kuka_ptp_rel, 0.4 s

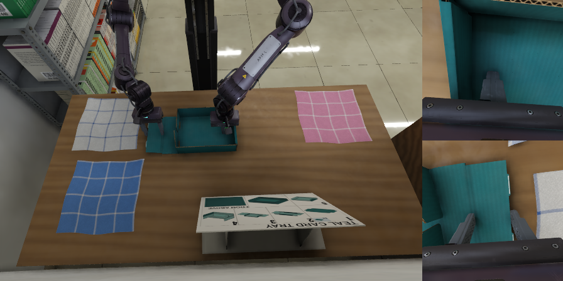R joints -3 19 -8 90 -40 -62 -127, 458 -227 23, 26 4 -97, -4 -100 -5, 60. L joints 58 16 -96 64 -63 -21 -47, 465 75 15, 0 1 -100, -2 -100 -1, 0. Torso joints 878. Base. Camera 964 12 871, -47 0 -88, 5 100 -2

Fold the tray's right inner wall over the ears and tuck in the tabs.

R: PTP_REL {A1 3.87, A2 -10.02, A3 12.50, A4 -1.51, A5 -16.44, A6 -10.89, A7 1.00}
R: GRIP(58.8)
